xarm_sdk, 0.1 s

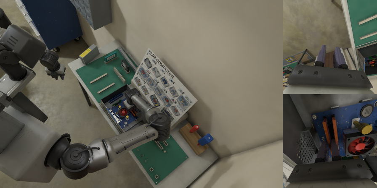R 494 -222 48, 0 0 -100, -91 41 0, 12. L 390 231 202, 0 -1 -100, 50 -87 1, 24. Base. Camera 46 -431 1254, 42 15 -90, 47 -88 8
right.set_servo_cartesian([493.9, -222.3, 48.1, 179.8, -0.2, -114.4])
right.set_gripper_position(112)
left.set_servo_cartesian([390.5, 230.6, 202.4, 179.7, 0.1, 29.7])
left.set_gripper_position(218)
base.move(0.0, 0.0, 0.0)

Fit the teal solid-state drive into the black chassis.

right.set_servo_cartesian([486.8, -229.8, 75.9, 179.4, -0.8, -115.6])
right.set_gripper_position(114)
left.set_servo_cartesian([390.7, 230.3, 202.0, 179.6, 0.1, 29.7])
left.set_gripper_position(221)
base.move(0.2, 0.0, 0.0)
